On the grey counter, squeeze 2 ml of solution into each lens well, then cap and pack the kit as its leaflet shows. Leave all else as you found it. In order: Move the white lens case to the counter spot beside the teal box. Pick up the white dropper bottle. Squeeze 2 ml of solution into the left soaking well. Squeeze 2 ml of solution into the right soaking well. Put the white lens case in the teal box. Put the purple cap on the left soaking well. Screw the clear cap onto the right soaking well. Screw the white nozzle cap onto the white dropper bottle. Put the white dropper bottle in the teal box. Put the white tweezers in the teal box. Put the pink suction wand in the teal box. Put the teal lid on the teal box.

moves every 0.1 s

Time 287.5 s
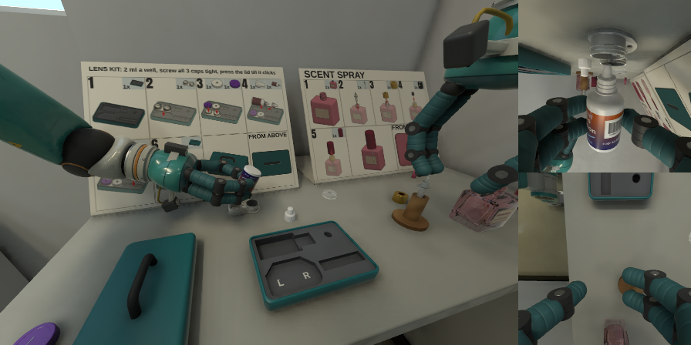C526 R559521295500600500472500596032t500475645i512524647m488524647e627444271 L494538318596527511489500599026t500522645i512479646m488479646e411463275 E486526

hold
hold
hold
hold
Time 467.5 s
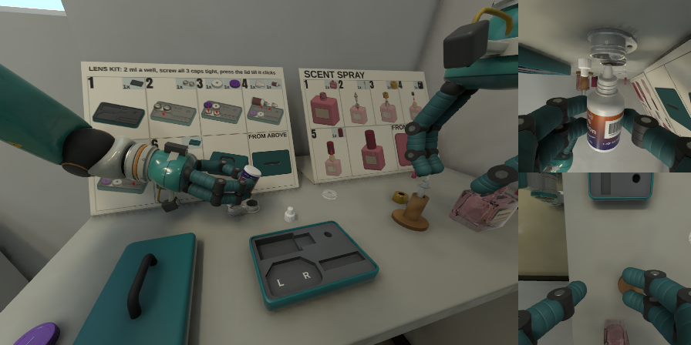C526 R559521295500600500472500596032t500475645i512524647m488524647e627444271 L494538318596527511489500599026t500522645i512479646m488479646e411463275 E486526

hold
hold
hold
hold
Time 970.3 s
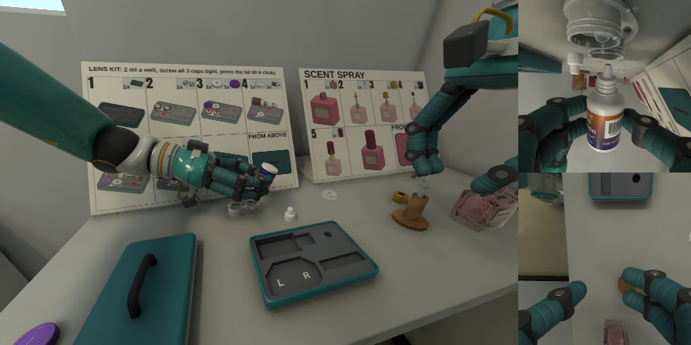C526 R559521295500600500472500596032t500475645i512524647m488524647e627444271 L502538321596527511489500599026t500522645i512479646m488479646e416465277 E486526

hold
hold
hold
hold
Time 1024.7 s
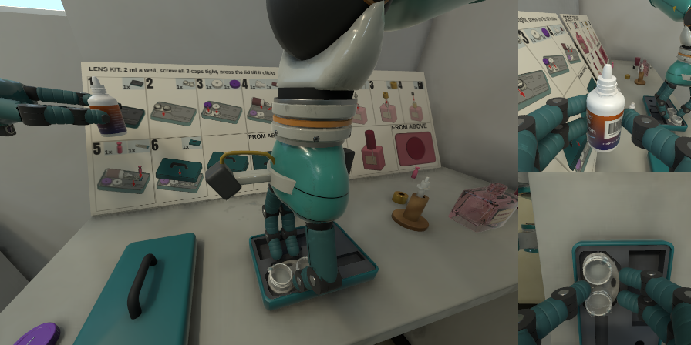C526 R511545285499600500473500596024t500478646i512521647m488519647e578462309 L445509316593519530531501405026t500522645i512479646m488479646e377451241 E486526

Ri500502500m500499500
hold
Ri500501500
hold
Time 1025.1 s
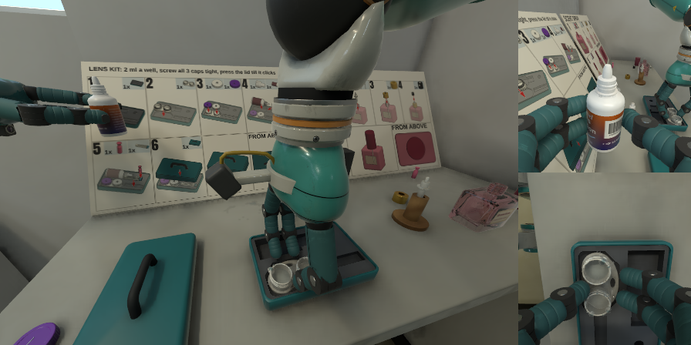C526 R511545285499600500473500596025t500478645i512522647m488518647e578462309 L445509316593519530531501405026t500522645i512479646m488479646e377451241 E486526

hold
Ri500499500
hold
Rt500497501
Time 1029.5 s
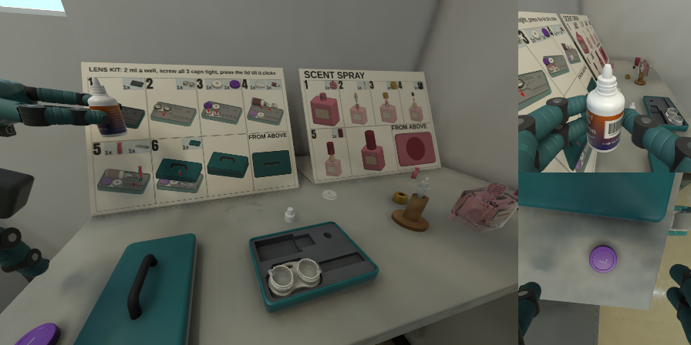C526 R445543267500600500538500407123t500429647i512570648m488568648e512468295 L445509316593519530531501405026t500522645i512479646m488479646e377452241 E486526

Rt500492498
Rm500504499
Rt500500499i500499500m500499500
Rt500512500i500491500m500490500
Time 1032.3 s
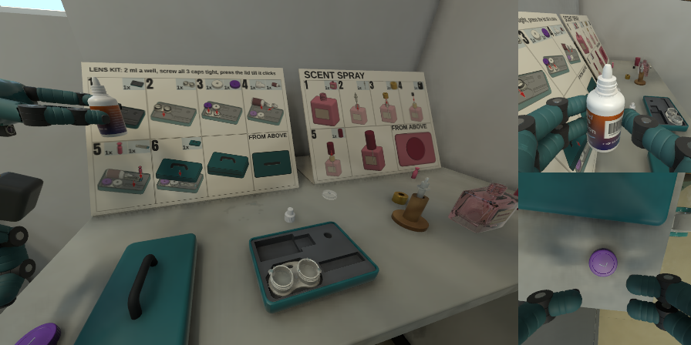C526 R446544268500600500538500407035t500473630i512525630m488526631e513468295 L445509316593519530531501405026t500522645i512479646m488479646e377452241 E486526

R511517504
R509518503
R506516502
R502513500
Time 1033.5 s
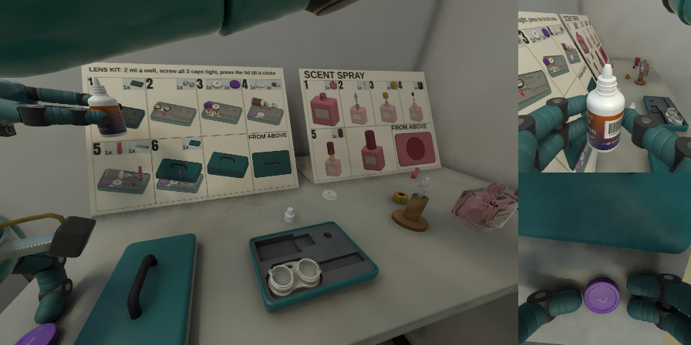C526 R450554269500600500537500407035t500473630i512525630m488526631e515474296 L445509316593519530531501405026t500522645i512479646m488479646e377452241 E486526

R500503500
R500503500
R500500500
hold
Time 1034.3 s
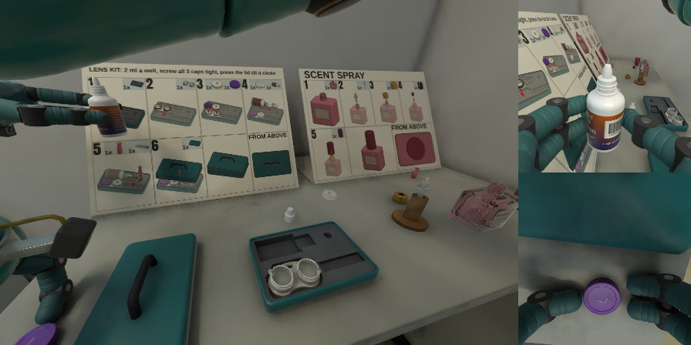C526 R450554269500600500537500407035t500473630i512525630m488526630e515474296 L445509316593519530531501405026t500522645i512479646m488479646e377452241 E486526

R501497500500501500500
R501495500
R501496500500501500500
hold
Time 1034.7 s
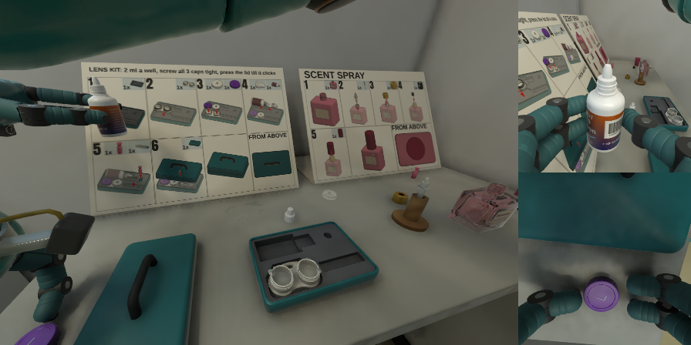C526 R450552268500600500536500407035t500473630i512525630m488526631e516473297 L445509316593519530531501405026t500522645i512479646m488479646e377451241 E486526

hold
hold
Rt500505500i500495500m500495500
hold
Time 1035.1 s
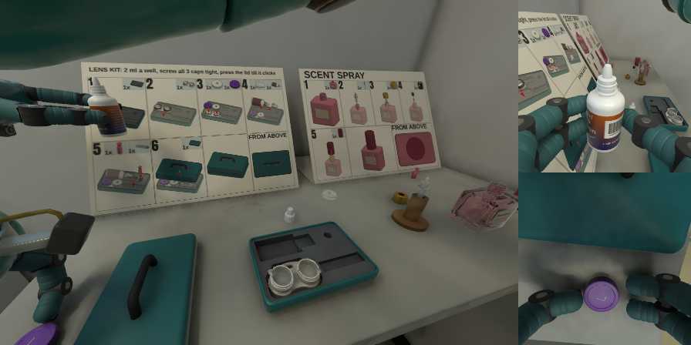C526 R450552269500600500536500407031t500475630i512523630m488524631e516473297 L445509316593519530531501405026t500522645i512479646m488479646e377451241 E486526

Rm500495500
Rt500503500i500495500m500495500
Ri500495500m500495500
Rt500502500m500495500
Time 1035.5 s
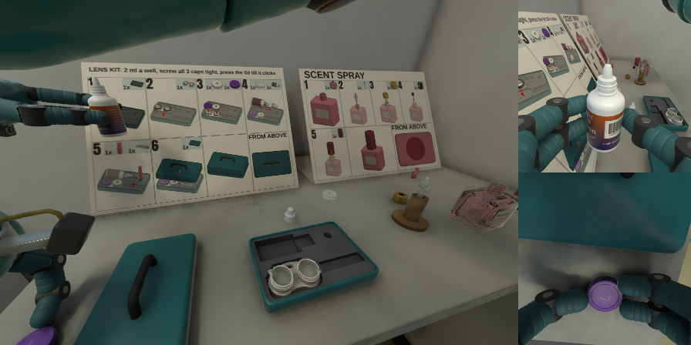C526 R450552268500600500536500407023t500479630i512518630m488519631e516473297 L445509316593519530531501405026t500522645i512479646m488479646e377452241 E486526

Rt500498500i500495501m500500499
Rt500500499i500499500m500499499
Rt500503498i500498498m500497498
Ri500500498
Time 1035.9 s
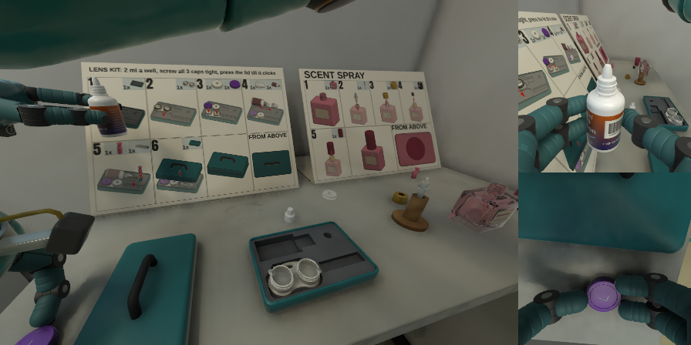C526 R450552269500600500536500407022t500478629i512516630m488518630e516473297 L445509316593519530531501405026t500522645i512479646m488479646e377452241 E486526

Rt500504499i500498499m500496499
Rt500505499i500497499
hold
Rt500505498m500495498
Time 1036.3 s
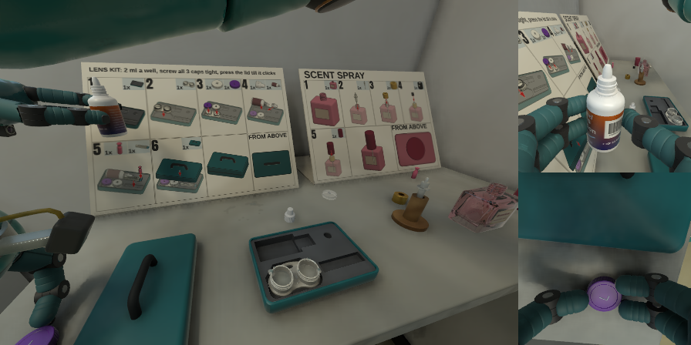C526 R450552269500600500536500407022t500479630i512517630m488519631e516473297 L445509316593519530531501405026t500522645i512479646m488479646e377452241 E486526

Ri500496498
R500494500t500506497m500494498
R500483500
R502469501i500495498
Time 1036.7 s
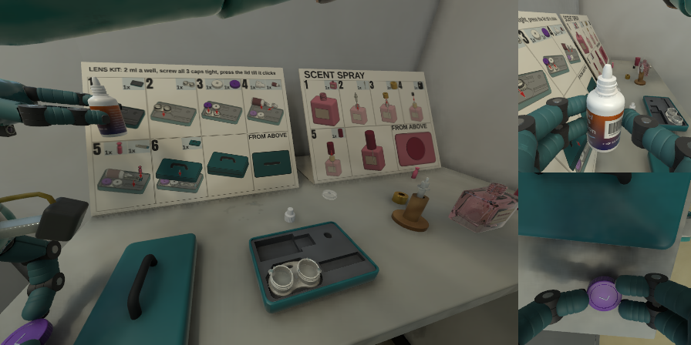C526 R450547269500600500536500407022t500479630i512517630m488518631e516471297 L445509316593519530531501405026t500522645i512479646m488479646e377452241 E486526

R506458501500497500500
R517459503500492500500
R532469505500484500500
R545481508500478500500e539483519
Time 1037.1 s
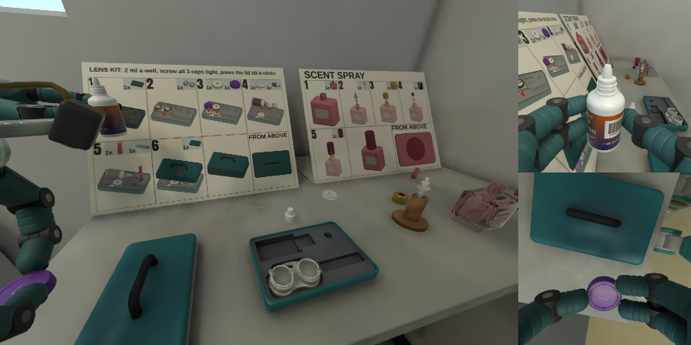C526 R460532270499600500551501414022t500479630i512516630m488518631e524462302 L445509316593519530531501405026t500522645i512479646m488479646e377452241 E486526

R551492509500476499500e544489518
R553499510499475499500e547494516
R553501509499475499500
R554501509499475499500
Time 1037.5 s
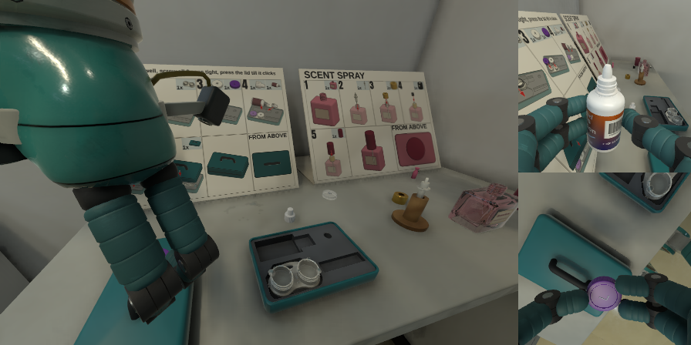C526 R483531274499600500579501439022t500479630i512516630m488518631e544459309 L445509316593519530531501405026t500522645i512479646m488479646e377452241 E486526

R553500509500475499500
R551503509500475499500
R547509508499477499500
R536515506499483500500
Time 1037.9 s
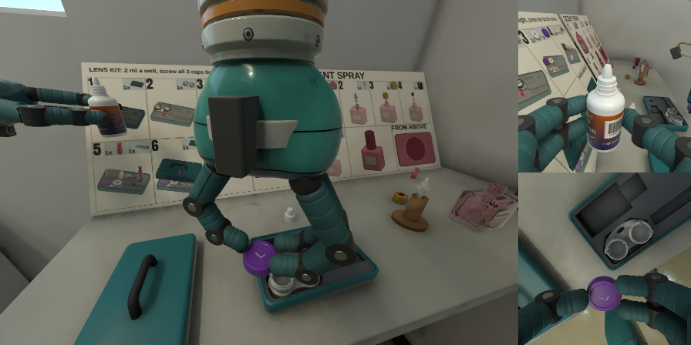C526 R504534278500600500595500469022t500479630i512516630m488518631e567459310 L445509316593519530531501405026t500522645i512479646m488479646e377452241 E486526

R519520503500491500500m500493497
R507518501500496499500
R501509501
hold
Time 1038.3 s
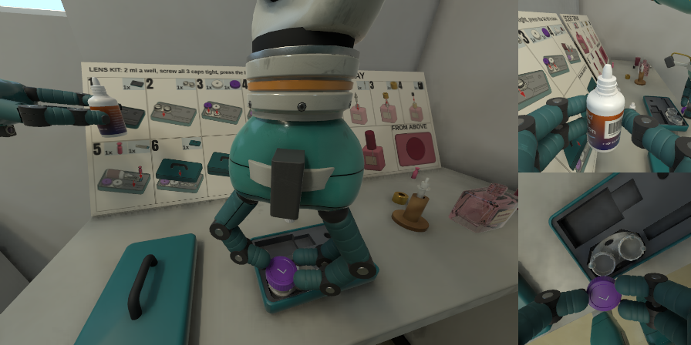C526 R507539278500600500597500475022t500478630i512516630m488518631e572462310 L445509316593519530531501405026t500522645i512479646m488479646e377452241 E486526

hold
hold
hold
hold
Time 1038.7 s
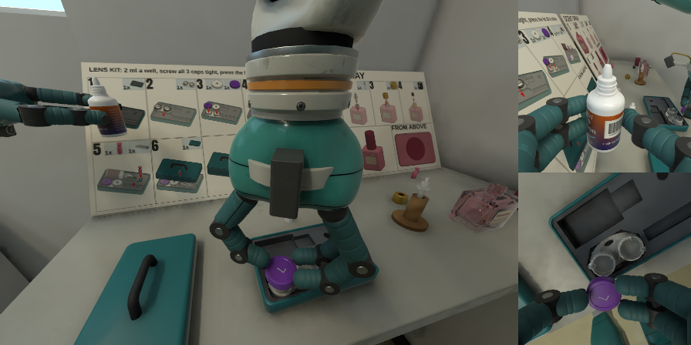C526 R507539278500600500597500475022t500478630i512516630m488518631e572462310 L445509316593519530531501405026t500522645i512479646m488479646e377452241 E486526

hold
R501506505
R502511510
R503513510
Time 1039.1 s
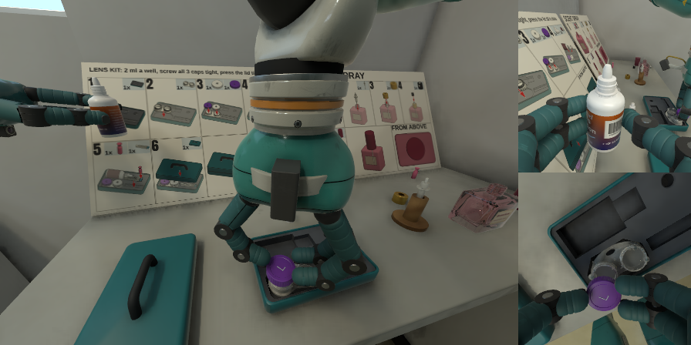C526 R507542281500600500597500475022t500478630i512516630m488518631e573464310 L445509316593519530531501405026t500522645i512479646m488479646e377452241 E486526

R503512507501500501500
hold
R500502500
hold
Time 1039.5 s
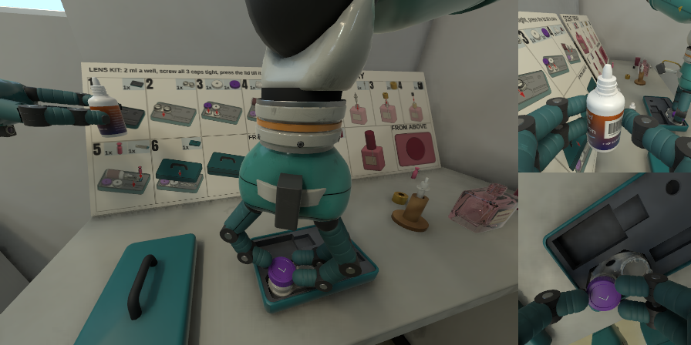C526 R508545282499600501597501475022t500478630i512516630m488518631e574466310 L445509316593519530531501405026t500522645i512479646m488479646e377452241 E486526

hold
hold
R500501500
R500502500
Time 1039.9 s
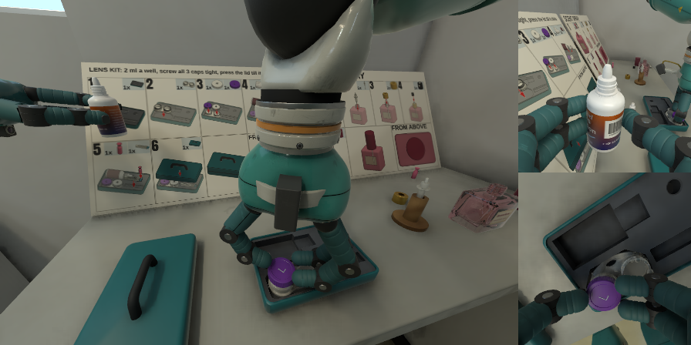C526 R508545282499600501597501475022t500478630i512516630m488518631e574466310 L445509316593519530531501405026t500522645i512479646m488479646e377452241 E486526

R500503500
R500503500
R500502500
R500502500
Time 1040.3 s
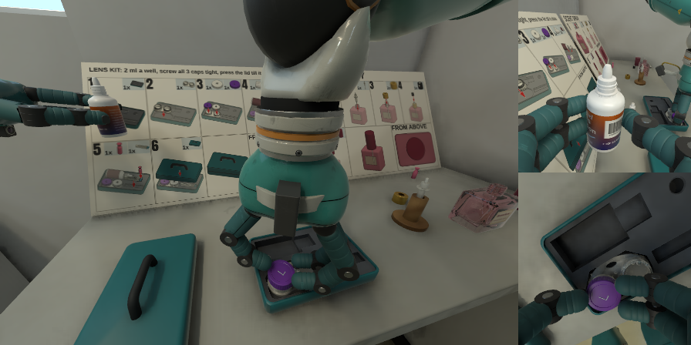C526 R508546282499600501597501475022t500478630i512516630m488518631e574467310 L445509316593519530531501405026t500522645i512479646m488479646e377452241 E486526

R500503500
R500503500
R500500500
hold
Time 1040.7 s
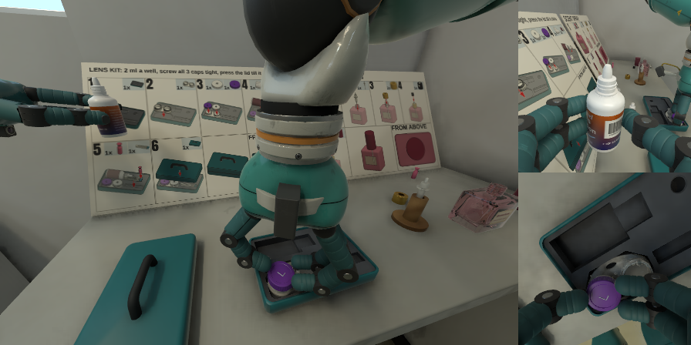C526 R508547282499600501597501475022t500478630i512516630m488518631e574467310 L445509316593519530531501405026t500522645i512479646m488479646e377452241 E486526

hold
hold
hold
hold
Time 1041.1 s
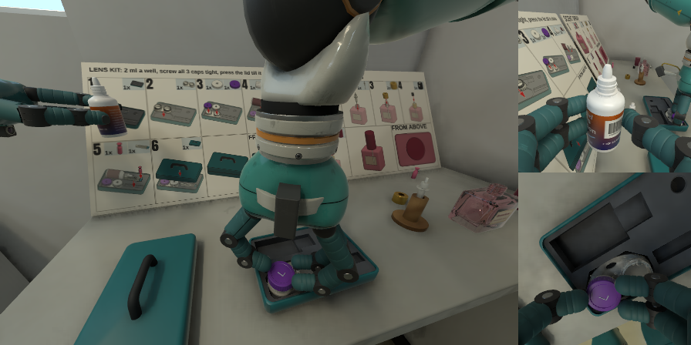C526 R508547282499600501597501475022t500478630i512516630m488518631e574467310 L445509316593519530531501405026t500522645i512479646m488479646e377452241 E486526

hold
hold
R500500500500506500500t500508497i500494497m500491495
R500501500500522500500t500509497i500493497m500490495
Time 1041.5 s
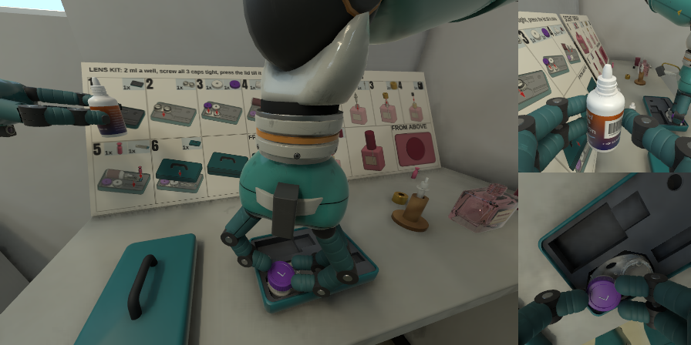C526 R508547282499600501595501468022t500478630i512516630m488518631e574467310 L445509316593519530531501405026t500522645i512479646m488479646e377452241 E486526

R500501499500537500500t500509496
R499501499500543500500
R499502499499544499500
R499501499499545500500
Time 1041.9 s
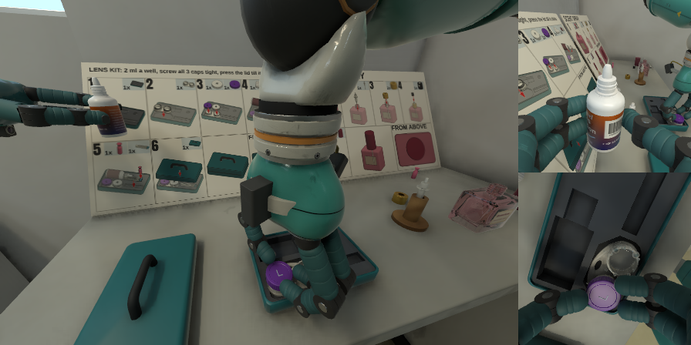C526 R508547282500600500558500418022t500478630i512516630m488518631e575470309 L445509316593519530531501405026t500522645i512479646m488479646e377452241 E486526

R500501499500545500500
R499501500500545500500
R499502500500545500500
R499501500500545500500
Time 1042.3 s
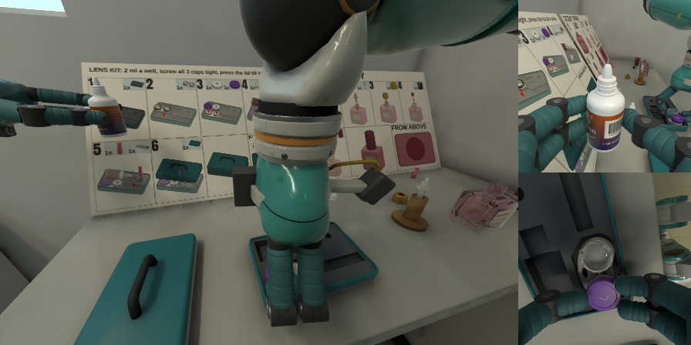C526 R507547282499600501496501400022t500478630i512516630m488518631e576474309 L445509316593519530531501405026t500522645i512479646m488479646e377452241 E486526

R498501500499544500500
R498501500499545500500
R498501500500545500500
R499502501500545500500
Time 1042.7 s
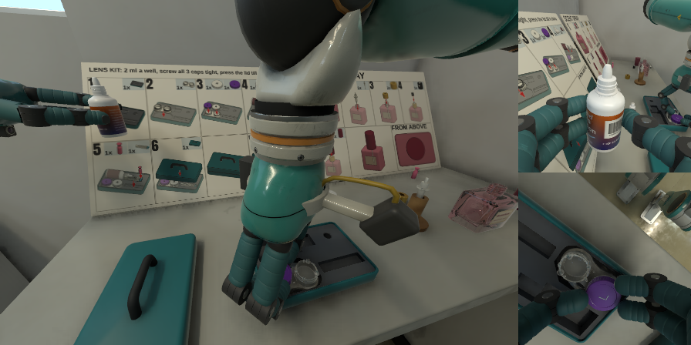C526 R507547282500600501442500419022t500478630i512516630m488518631e576479308 L445509316593519530531501405026t500522645i512479646m488479646e377452241 E486526

R499501501500544500500
R499501501500544500500
R499501501500545501500
R499501502500545501500
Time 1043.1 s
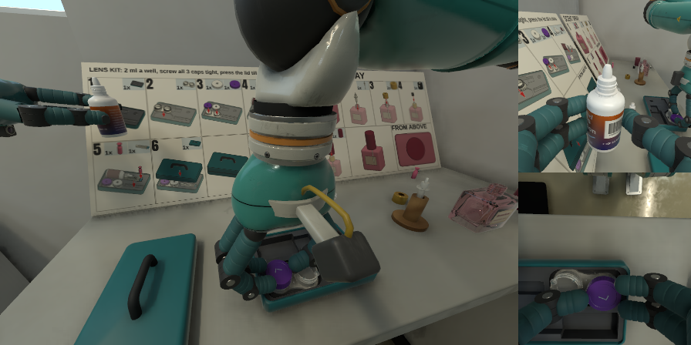C526 R507547282499600501402500479022t500478630i512516631m488518631e577483307 L445509316593519530531501405026t500522645i512479646m488479646e377452241 E486526

R500501502500544500500
R500501501500544500500
R500502501500545501500
R500501501500544501500
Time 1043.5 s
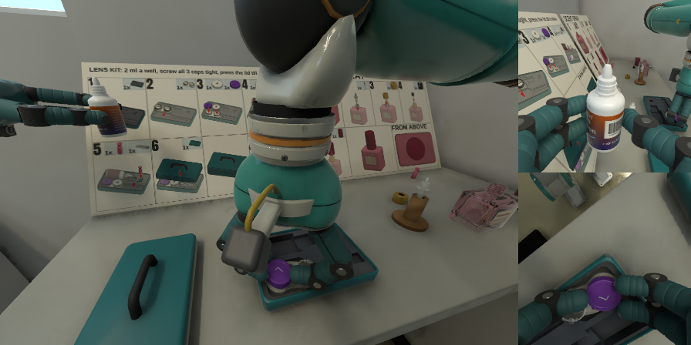C526 R507547283499600501410499543022t500478630i512516631m488518631e578488306 L445509316593519530531501405026t500522645i512479646m488479646e377452241 E486526

R500501501500544500500
R501502501500545500500
R501501501500544500500
R501501500500542500500
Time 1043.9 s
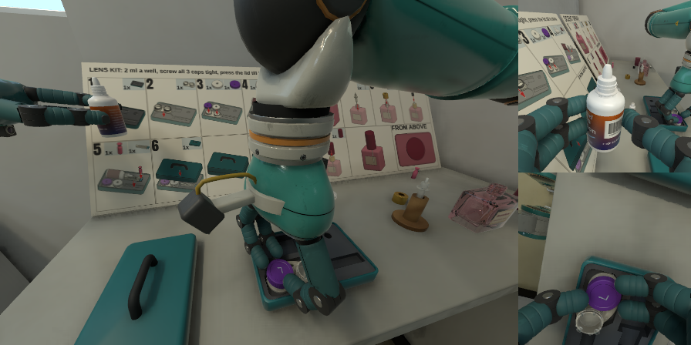C526 R507547283500600501455499589022t500478630i512516631m488518631e578493305 L445509316593519530531501405026t500522645i512479646m488479646e377452241 E486526

R500501500500528501500
hold
hold
hold
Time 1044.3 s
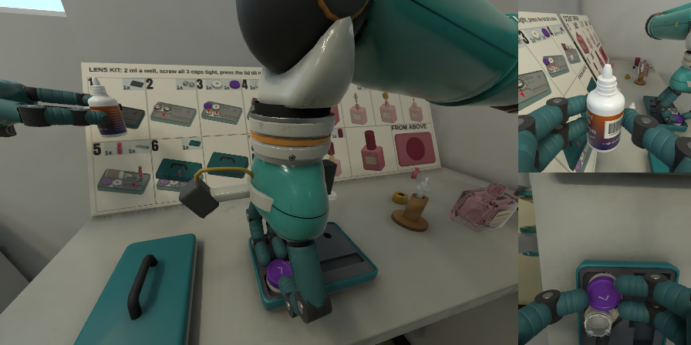C526 R507547283499600501471499596022t500478630i512516631m488518631e578495304 L445509316593519530531501405026t500522645i512479646m488479646e377452241 E486526

R500501500500501500500t500511495i500492496m500489493
R501502500500507500500t500512495m500488493
R501503500500512500500
R501504499500514500500i500491496
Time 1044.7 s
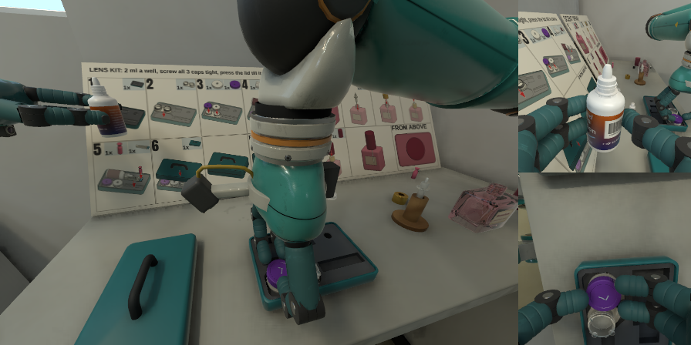C526 R507547283499600501483499598022t500478630i512516631m488518631e579496303 L445509316593519530531501405026t500522645i512479646m488479646e377452241 E486526

R501504499500515500500
R501503499500515500500
R501503499500515500500
R501504499500515500500
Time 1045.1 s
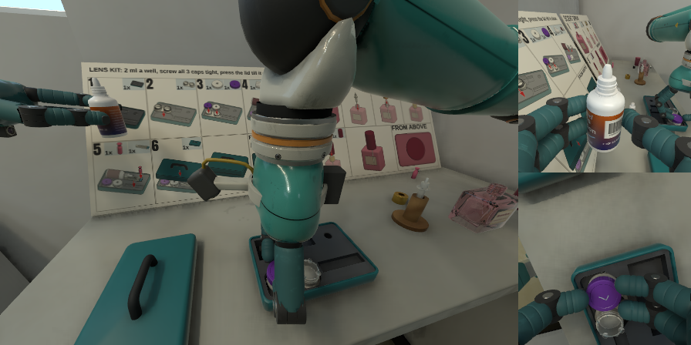C526 R507547283499600501505499600022t500479630i512516631m488518631e579498302 L445509316593519530531501405026t500522645i512479646m488479646e377452241 E486526

R501504499500515499500
R501504499500515499500
R501503499500514500500
R501503499500514500500
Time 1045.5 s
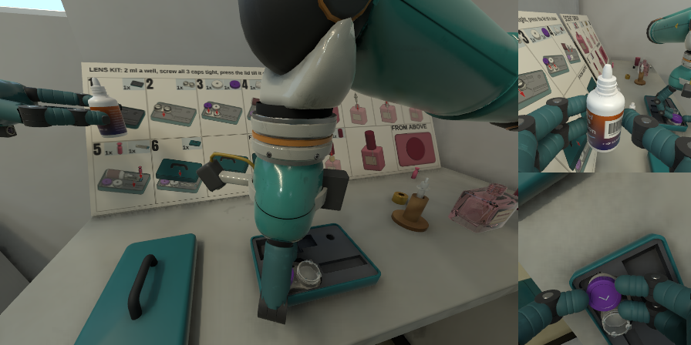C526 R508547283499600501527499596022t500479630i512516631m488518631e579500302 L445509316593519530531501405026t500522645i512479646m488479646e377452241 E486526

R500504499500515500500
R500504499500516500500
R500504499500514500500
R500503499500511499500
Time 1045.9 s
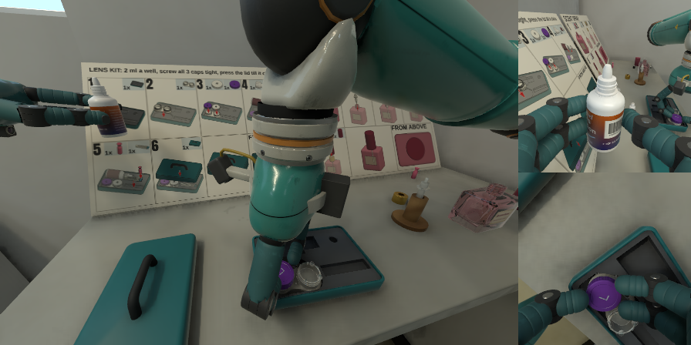C526 R508547283499600501546499589022t500479630i512516631m488518631e579502301 L445509316593519530531501405026t500522645i512479646m488479646e377452241 E486526

R500503499500507499500
R500503499500505500500
R500504499500505500500
R500504500500506500500
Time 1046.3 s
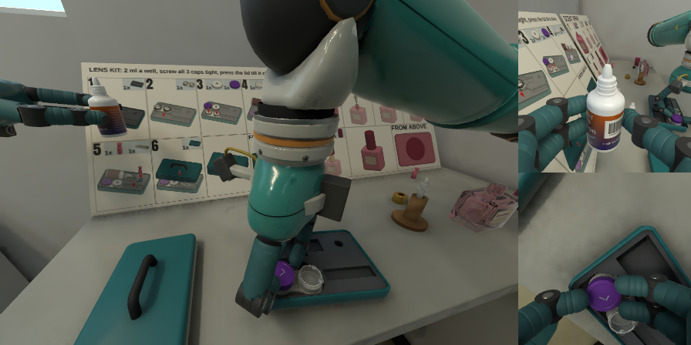C526 R508547283499600501553500584022t500479630i512516631m488518631e579503300 L445509316593519530531501405026t500522645i512479646m488479646e377452241 E486526

R499504500500505500500
hold
R500500500500499500500
hold
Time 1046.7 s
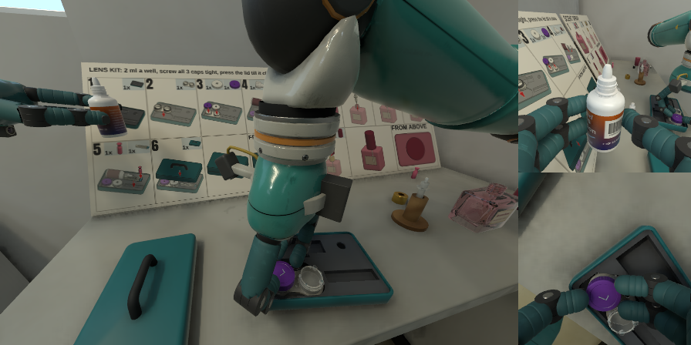C526 R508547283499600501555500583022t500478630i512516631m488518630e579503300 L445509316593519530531501405026t500522645i512479646m488479646e377452241 E486526

hold
hold
hold
hold
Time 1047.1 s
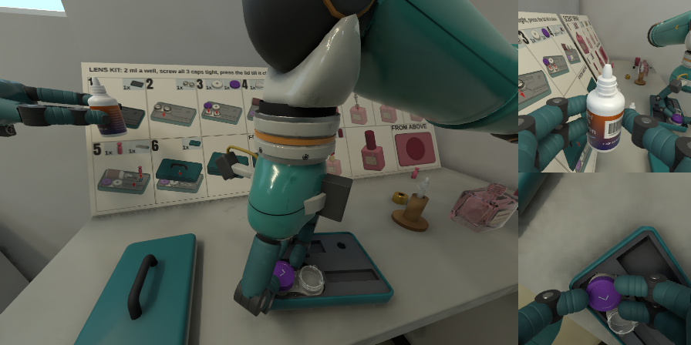C526 R508547283499600501555500583022t500478630i512516631m488518630e579503300 L445509316593519530531501405026t500522645i512479646m488479646e377452241 E486526

R500500501500495500500e500491504
R500500501500491500500e500483507
R500500501500493500500
hold
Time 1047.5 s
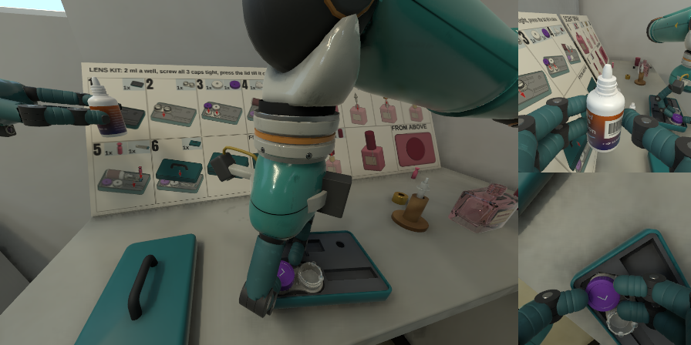C526 R508547283499600500548500588021t500478631i512515631m488517630e580499302 L445509316593519530531501405026t500522645i512479646m488479646e377452241 E486526

hold
hold
Ri500493496m500490495
Rt500506497i500496498m500495497
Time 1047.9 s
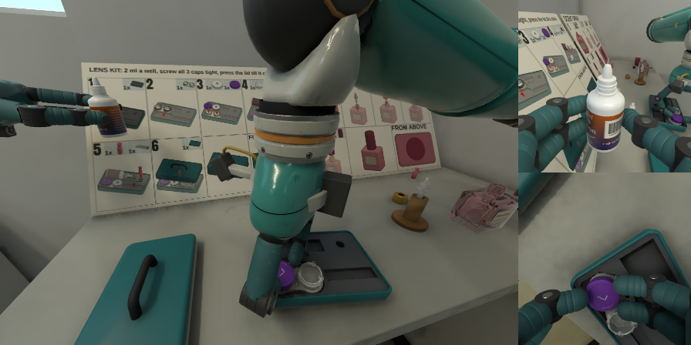C526 R508547283499600500548500588021t500478631i512515631m488517630e580499302 L445509316593519530531501405026t500522645i512479646m488479646e377452241 E486526

Rt500499500i500500501m500500501
Rt500498500i500502500m500502500
Rt500497500i500503500m500503500
Rt500495500i500505500m500505500
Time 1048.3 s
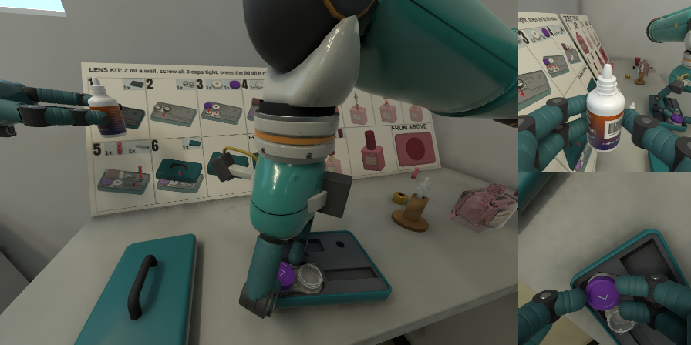C526 R508547283499600500548500588025t500476631i512517631m488519630e580499302 L445509316593519530531501405026t500522645i512479646m488479646e377452241 E486526

Ri500509500m500506500
Rt500498499i500507500
hold
hold
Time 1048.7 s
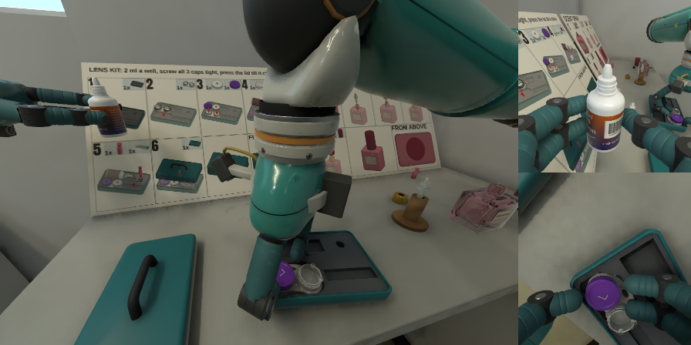C526 R508547283499600500548500588034t500473630i512524631m488524630e580499302 L445509316593519530531501405026t500522645i512479646m488479646e377452241 E486526

hold
hold
Rt500501500
hold
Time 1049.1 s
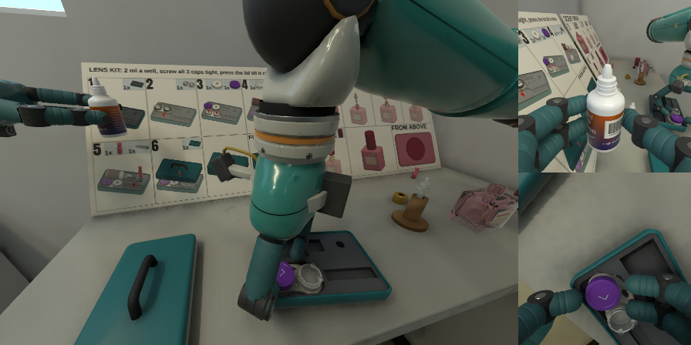C526 R508547283499600500548500588034t500473630i512525631m488524630e580499302 L445509316593519530531501405026t500522645i512479646m488479646e377452241 E486526

hold
hold
hold
hold
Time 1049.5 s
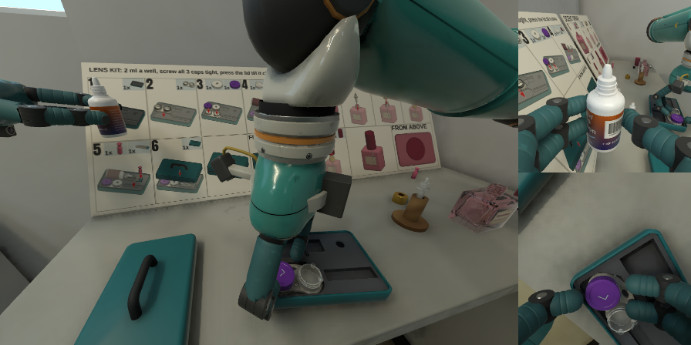C526 R508547283499600500548500588034t500474630i512525631m488524630e580499302 L445509316593519530531501405026t500522645i512479646m488479646e377452241 E486526

R502490502t500499500i500501500m500501501
R505480506500501500500
R514482519500505500500m500501500
R523490531500509499500
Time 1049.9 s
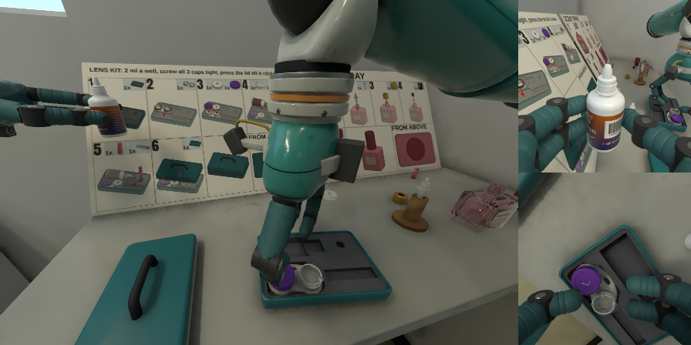C526 R512541288499600501552500585035t500473630i512525631m488525631e583495303 L445509316593519530531501405026t500522645i512479646m488479646e377452241 E486526

R529497538500511499500
R530501540500511500500
R531503541500511500500
R530504541500510500500
